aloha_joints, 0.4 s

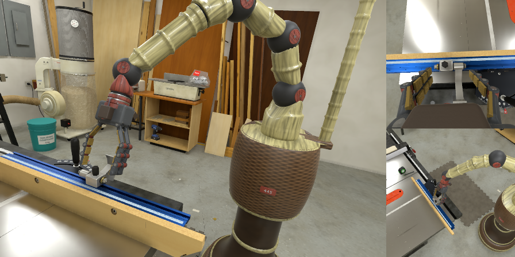R joints 47 24 37 71 32 35 -71, 594 -471 973, 42 0 -91, 0 -100 0, 101. Torso joints 262. Camera 1010 -64 1277, -90 -31 -30, -36 93 11
[0.814, 0.422, 0.638, 1.231, 0.558, 0.618, -1.240, 0.76, 0.262]

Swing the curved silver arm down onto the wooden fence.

[0.890, 0.390, 0.697, 1.275, 0.594, 0.590, -1.355, 0.76, 0.262]
